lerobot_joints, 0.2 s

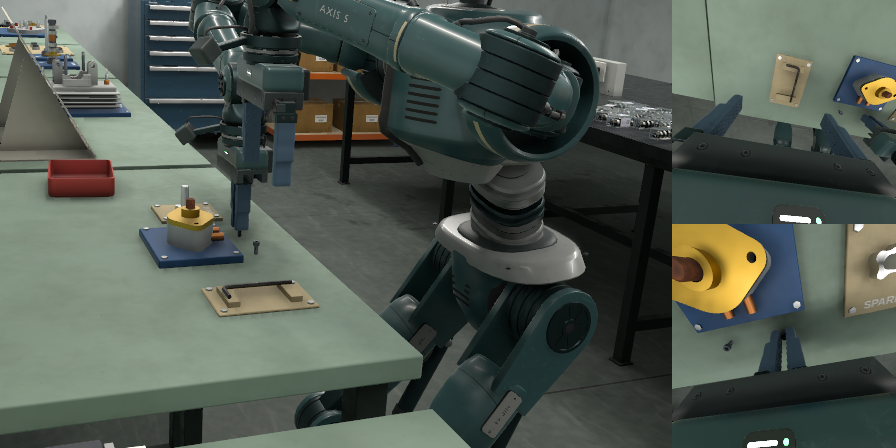R joints 101 24 -108 115 -86 74 -92, 365 -52 26, 0 0 -100, 1 -100 0, 9. L joints 104 51 -84 109 104 -103 60, 416 215 180, 0 0 -100, 0 -100 0, 110. Torso joints 339. Base. Camera 735 1183 417, -38 -88 -29, -92 38 7
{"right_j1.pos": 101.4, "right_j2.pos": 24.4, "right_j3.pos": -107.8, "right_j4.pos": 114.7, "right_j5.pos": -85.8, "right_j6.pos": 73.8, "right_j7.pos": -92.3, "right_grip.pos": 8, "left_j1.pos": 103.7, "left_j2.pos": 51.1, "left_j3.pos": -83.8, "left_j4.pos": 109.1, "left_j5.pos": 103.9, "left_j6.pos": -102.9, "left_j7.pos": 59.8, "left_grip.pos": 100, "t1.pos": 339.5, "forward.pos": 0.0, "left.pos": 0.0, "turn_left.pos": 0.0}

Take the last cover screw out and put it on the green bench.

{"right_j1.pos": 101.2, "right_j2.pos": 24.4, "right_j3.pos": -108.0, "right_j4.pos": 114.8, "right_j5.pos": -86.1, "right_j6.pos": 73.6, "right_j7.pos": -92.2, "right_grip.pos": 22, "left_j1.pos": 103.7, "left_j2.pos": 51.1, "left_j3.pos": -83.7, "left_j4.pos": 109.1, "left_j5.pos": 103.9, "left_j6.pos": -103.0, "left_j7.pos": 59.8, "left_grip.pos": 100, "t1.pos": 339.3, "forward.pos": -0.1, "left.pos": -0.1, "turn_left.pos": 0.0}
